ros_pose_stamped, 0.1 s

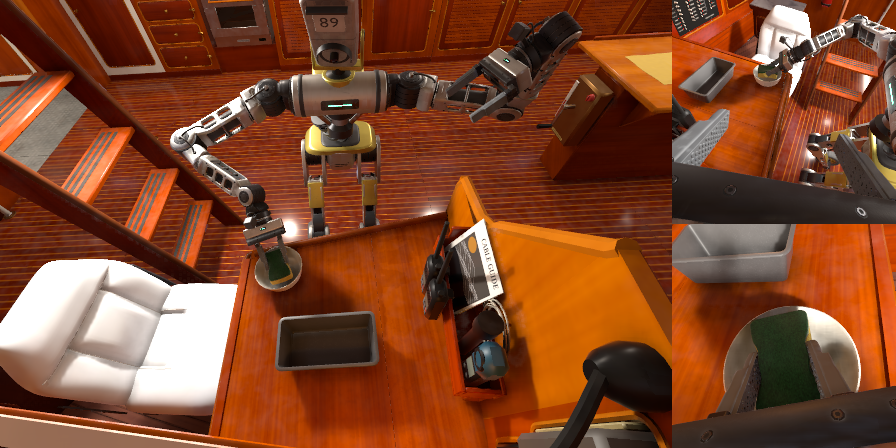R 523 -209 844, 73 28 -62, 30 -95 -8, 47. L 340 277 1214, 18 -81 -56, -98 -17 -7, 110. Camera 961 -15 1617, -59 -2 -81, 3 100 -4
right_pose: {position: {x: 0.5230, y: -0.2092, z: 0.8441}, orientation: {x: -0.892, y: -0.121, z: -0.423, w: 0.102}}
right_gripper: {position: 0.0474}
left_pose: {position: {x: 0.3399, y: 0.2768, z: 1.2137}, orientation: {x: 0.665, y: -0.582, z: 0.379, w: 0.276}}
left_gripper: {position: 0.1100}

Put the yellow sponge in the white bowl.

right_pose: {position: {x: 0.5234, y: -0.2062, z: 0.8191}, orientation: {x: -0.892, y: -0.121, z: -0.423, w: 0.102}}
right_gripper: {position: 0.0457}
left_pose: {position: {x: 0.3398, y: 0.2768, z: 1.2137}, orientation: {x: 0.664, y: -0.582, z: 0.379, w: 0.276}}
